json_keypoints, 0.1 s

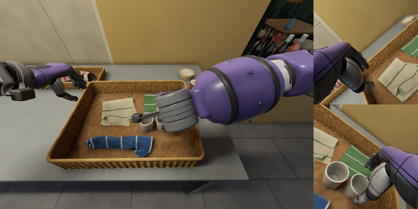R 447 -22 100, 10 0 -99, 99 1 10, 76, tips 15 1 125, 21 92 125, 4 92 125, -13 93 122. L 473 261 193, 24 -5 -97, -95 20 -24, 34, tips 15 -23 124, 21 -71 126, 4 -71 126, -12 -72 122. Base. Head 0 49. Camera 178 0 464, 66 0 -75, 0 -100 0
{"right": {"points": [434.8, -22.3, 219.5, 399.2, -22.1, 95.3, 494.6, -21.6, 105.0], "thumb": [14.7, 1.1, 124.5], "index": [20.9, 91.9, 125.3], "middle": [4.2, 92.0, 125.3], "ring": [-12.6, 92.7, 121.6]}, "left": {"points": [444.6, 266.9, 309.8, 447.7, 266.4, 186.8, 498.6, 255.4, 199.9], "thumb": [15.1, -22.5, 124.4], "index": [21.0, -71.0, 125.7], "middle": [3.9, -71.4, 125.7], "ring": [-12.3, -71.9, 121.7]}, "base": [0.0, 0.0, 0.000], "head": [0.001, 0.850]}

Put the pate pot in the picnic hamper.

{"right": {"points": [434.8, -22.5, 226.8, 399.0, -22.5, 102.6, 494.6, -22.0, 112.2], "thumb": [14.8, 1.0, 124.5], "index": [20.8, 92.1, 125.2], "ring": [-12.6, 92.9, 121.6]}, "left": {"points": [444.6, 267.0, 309.7, 447.7, 266.5, 186.8, 498.6, 255.5, 199.8], "thumb": [15.3, -23.2, 125.1], "index": [21.0, -71.1, 125.6], "middle": [4.0, -71.5, 125.7], "ring": [-12.2, -71.9, 121.7]}, "head": [0.002, 0.849]}
